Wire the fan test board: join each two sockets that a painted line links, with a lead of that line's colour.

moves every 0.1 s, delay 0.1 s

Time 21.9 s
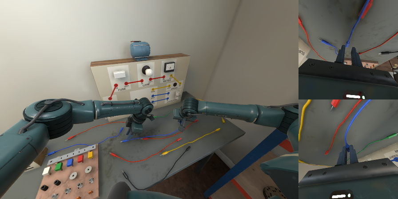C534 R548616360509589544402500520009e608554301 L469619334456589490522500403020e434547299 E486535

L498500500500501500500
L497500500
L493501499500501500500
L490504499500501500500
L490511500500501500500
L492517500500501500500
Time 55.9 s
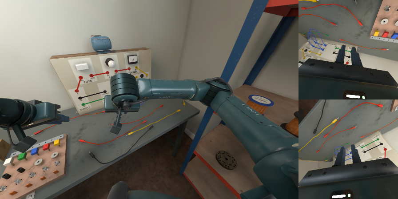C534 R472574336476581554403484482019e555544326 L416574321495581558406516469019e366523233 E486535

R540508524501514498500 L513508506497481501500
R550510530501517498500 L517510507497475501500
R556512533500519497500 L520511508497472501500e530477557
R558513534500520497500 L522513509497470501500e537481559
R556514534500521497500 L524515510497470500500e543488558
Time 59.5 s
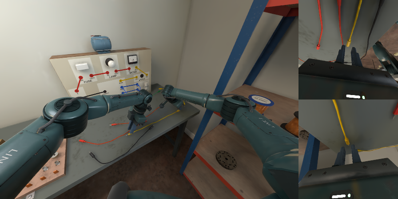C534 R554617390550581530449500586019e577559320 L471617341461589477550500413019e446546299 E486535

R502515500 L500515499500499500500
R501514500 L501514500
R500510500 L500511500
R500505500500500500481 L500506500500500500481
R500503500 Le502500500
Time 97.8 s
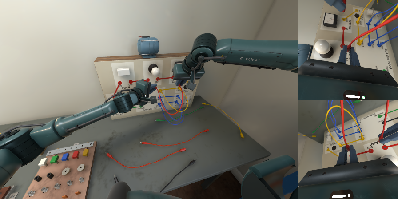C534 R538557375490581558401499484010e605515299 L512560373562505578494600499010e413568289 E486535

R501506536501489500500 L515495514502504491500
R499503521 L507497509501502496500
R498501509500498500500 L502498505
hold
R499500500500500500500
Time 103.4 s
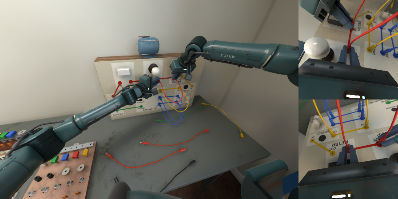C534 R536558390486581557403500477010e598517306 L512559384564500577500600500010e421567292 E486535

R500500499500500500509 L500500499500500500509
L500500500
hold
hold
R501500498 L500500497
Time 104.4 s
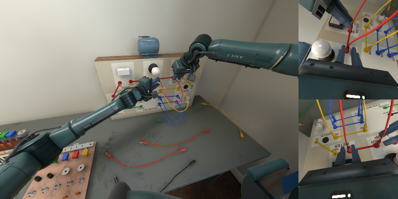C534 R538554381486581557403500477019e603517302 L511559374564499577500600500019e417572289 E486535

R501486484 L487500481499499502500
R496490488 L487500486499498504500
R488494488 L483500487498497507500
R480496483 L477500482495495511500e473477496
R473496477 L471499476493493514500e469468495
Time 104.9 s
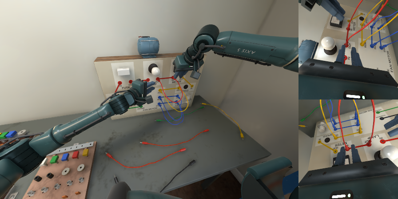C534 R532550372486581557403500477019e603515300 L500559365558512581487599495019e406569285 E486535

R469496473500499500504 L466500472492491517500e470464494
R468497472 L464501471491491518500e472465492
R467497472500500500500 L462501471490491518500e475463491
R470500474500502500500 L460502472489490518500
R472505477500505500500e478484507 L456504473488490517500
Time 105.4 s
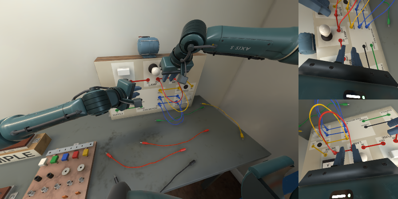C534 R517548359487581557403500477023e595508304 L482559351538538584462589477019e391550281 E486535

R477511483499510500500 L453507474487490516500
R481517488499517500500 L449509476486490516500
R485524492500524500500 L446511478485490516500e480480480
R487526494500530500500 L444513479485490515500e481482478
R490530497500533500500 L440515480485490514500e481487475
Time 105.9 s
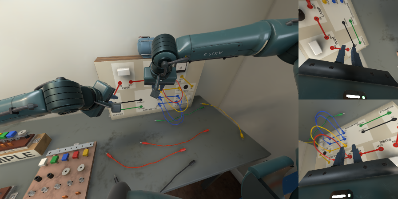C534 R506560353511581558402500519023e576502311 L451565337505567574445564446019e380540270 E486535

R493535501500534500500 L438517482484490514500e482492475
R498542506500534500500 L435519484483490513500e482496473
R502548511500535501500 L430521486483490512500e483498471
R505554514500535501500 L426524487482490511500e485502472
R507556516500534500500 L426524487482490511500e487502474
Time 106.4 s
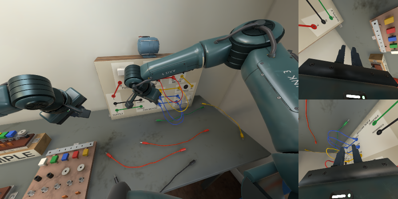C534 R506582357541581542428500570023e553511320 L418575330479583552445534423019e371538255 E486535

R509557517500532500500 L429525487483491510500
R510558517500530500500 L433522489484491508500
R510552514501525500500 L444519491486493506500
R510543511501519501500 L458515493489495505500
R508529508500512501500 L474509495493496504500
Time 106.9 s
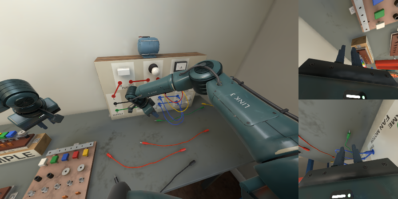C534 R512610364557581517471500596023e541533325 L386586324462589523454504411019e368540247 E486535

R505517504500506501500 L487503498
R502508502 L496501500
R501503501 L499500500500500500500
hold
hold
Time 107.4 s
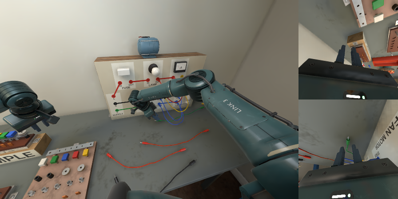C534 R513615365557581514476500597023e540537325 L382587324460589520456500410019e368540247 E486535

hold
R501501500
R501503501
R502508502
R502512502
R501515501
R500514500
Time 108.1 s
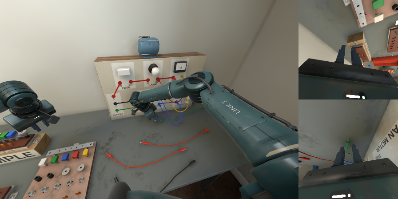C534 R514619366557581514476500597023e540540325 L383587324460589520456500410019e368540247 E486535

R500510500
R500505500500500500477
hold
hold
R500503501
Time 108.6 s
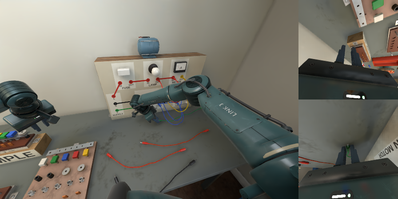C534 R514622366557581514477500597010e539541325 L383587324460589520456500410019e368540247 E486535

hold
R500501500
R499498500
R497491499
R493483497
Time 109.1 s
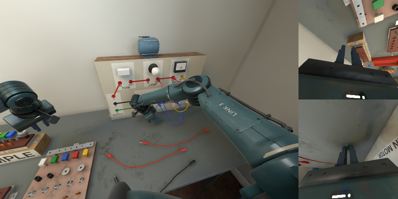C534 R513620366557581514476500597010e539540325 L383587324460589520456500410019e368540247 E486535

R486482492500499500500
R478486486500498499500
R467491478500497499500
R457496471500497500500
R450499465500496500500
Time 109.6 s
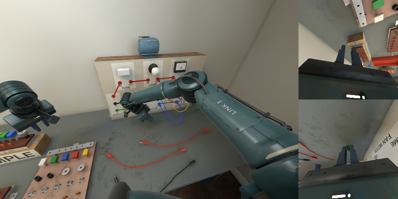C534 R499614357557581516473500596011e531537323 L383587324460589520456500410019e368540247 E486535

R448502463500496500500
R451506465500496500500
R457511469500496500500
R468514477500497500500
R480515485500498500500
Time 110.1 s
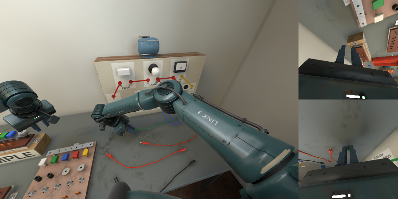C534 R475618340556581520466500594010e512543315 L383587324460589520456500410019e368540247 E486535

R490512492
R496508498500499501500
R500505500
hold
hold
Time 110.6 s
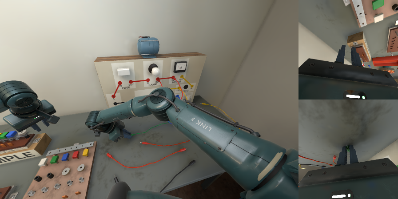C534 R472622338555581521465500594010e509546313 L383587324460589520456500410019e368540247 E486535

R500500500
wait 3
R500500500500500500510
R500500500500500500509
hold
hold
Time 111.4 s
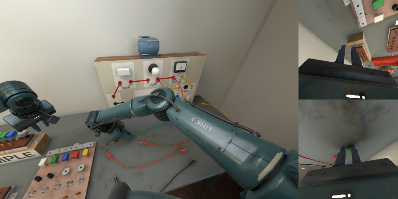C534 R472622338555581521465500594019e509546313 L383587324460589520456500410019e368540247 E486535

hold
hold
R501496500
R501487500
R500479500
R500474500
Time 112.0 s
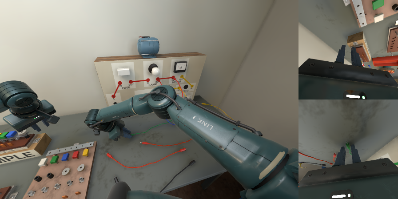C534 R472617338555581521465500594019e510543314 L383587324460589520456500410019e368540247 E486535

R500475500
R500481500
R500489500
hold
hold
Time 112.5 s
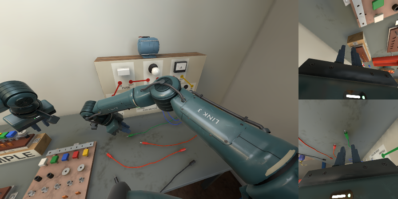C534 R472608338555581521465500594019e511538314 L383587324460589520456500410019e368540247 E486535

R500500500
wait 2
B499501497
B495506486
B490513469
B485520452
B481525441
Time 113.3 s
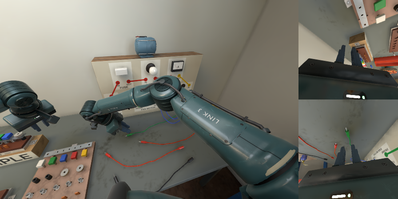C534 R472608338555581521465500594019e512538313 L383587324460589520456500410019e367540249 E486535

B480527435
B480527436
B483523444
B486518457
B492510475
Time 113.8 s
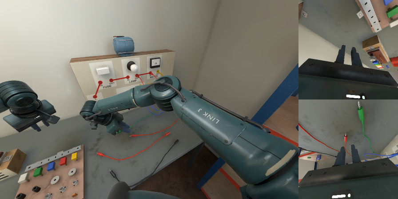C534 R472608338555581521465500594019e511538315 L383587324460589520456500410019e368540247 E486535

hold
hold
hold
hold
hold
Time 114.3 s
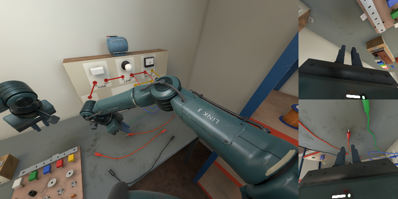C534 R472608338555581521465500594019e511538314 L383587324460589520456500410019e368540247 E486535

hold
R502499500500499500500 L502501501500499500500
R505497500500497500500 L505502501500498500500
R513492501501492501500 L512504504500494500500
R522488501501487502500 L521507507500490500500
R533482503501481503500 L532510511500485500500
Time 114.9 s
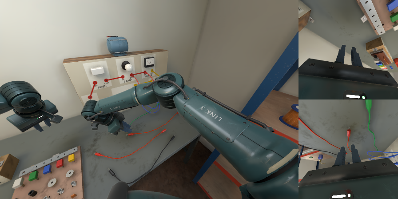C534 R476606338552581526457499590019e519532318 L386588325459589518461500408019e370541253 E486535

R541477503501475503500 L540513513500480500500
R547473502501472503500 L546515515499478500500e530506548
R549473501501471503500 L548516515499478500500e535497548
R549473502500471504500 L548516516500477500500e539491545
R549472502500470504500 L548516516500476500500
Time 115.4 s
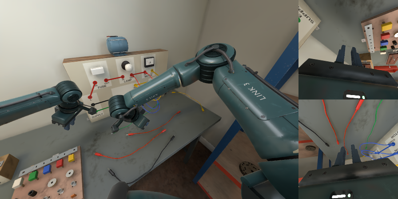C534 R499593339528583548420493560019e555514321 L409595332455589501498499400019e387541277 E486535

R549472502499470503500 L548516516500476500500e545497537
R549473501499471503500 L547517515500477500500e547500533
R548473501499471504500 L546515516501478500500
R546474501498472503500 L545518514500479499500
R542475502498474502500 L542520514500480499500
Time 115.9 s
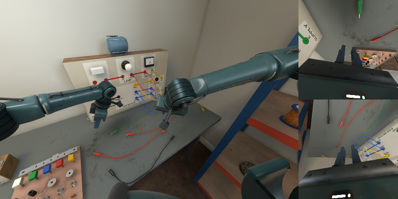C534 R524577340493585553401486510019e605516299 L434604340458589482540500408019e412545294 E486535

R538479502499476502500 L537523512500482500500
R529485502499482502500 L527520509501487500500
R519490502499489501500 L517517507501491500500
R509494501499494499500 L507512504
L503508502
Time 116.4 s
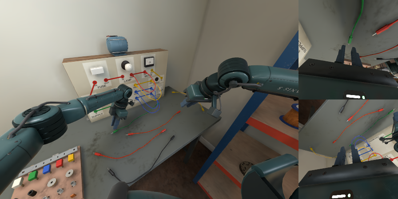C534 R540569341473585546404482478019e621529282 L449614345464589472562500422019e430552298 E486535

R501500500
L500500500500500500500
hold
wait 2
L499502500
L499504499
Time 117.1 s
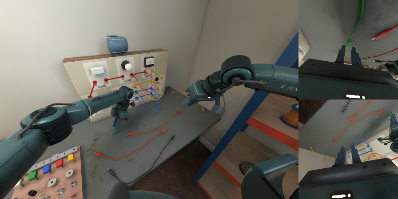C534 R540568341474585545404483477019e621529282 L449615345464589472562500422019e431553298 E486535

L498509497500499500500
L498513497
L499515498
L500514499
L500510500
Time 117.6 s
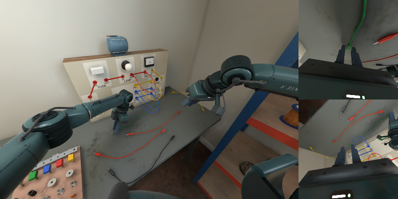C534 R540568341474585545404483477019e621529282 L449622344464589471563500422019e430556297 E486535

L500506500500500500481
hold
hold
hold
hold
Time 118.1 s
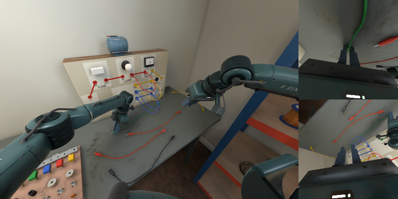C534 R540568341474585545404483477019e621529282 L449622345464589471563500422010e431556297 E486535

L500501499
L500497500e497493499
R499500501 L501486500
R497501501500501500500 L500473501500501500500
R491506504501504500500 L496463500500505500500
R483511509501507499500 L490458498500508500500
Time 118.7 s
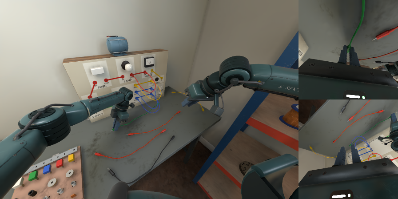C534 R538570342476585547403483480019e620528284 L448610344463589473559500419010e428550297 E486535

R471517515502511498500e469470536 L481459494500513500500e469470495
R461524520502514497500 L474464490500517500500e464463491
R454528523503517497500 L468472487500520500500e461462486
R450531525503519496500 L465479485499522500500e459471481
R448531526502519496500 L464487485499523500500
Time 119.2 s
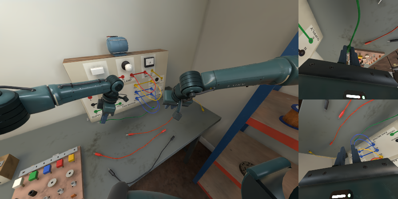C534 R518583352494584554401489505019e592514309 L434595339457589486532500405010e408534292 E486535

R447532526502519496500 L464492485500523500500
R447532526502519496500 L464498485500523500500
R448533525502519496500 L465503486500522500500
R450533524501519496500 L467512487500521500500
R454534523501517496500 L470519489500520501500e472502473
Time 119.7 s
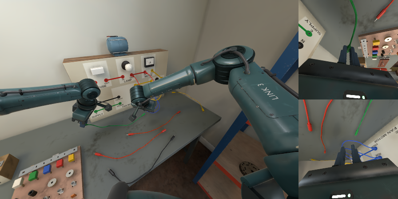C534 R488602367522582553409497542019e547524324 L414597331455589506486500401010e388531277 E486535

R460533520501515497500 L476524491500517501500e478508478
R469530515501511498500 L482524493500513500500e483513482
R481522510500507499500 L489520496500509500500e489511488
R491515506500504499500 L495513499500505500500e496508496
R497506503 L499506501
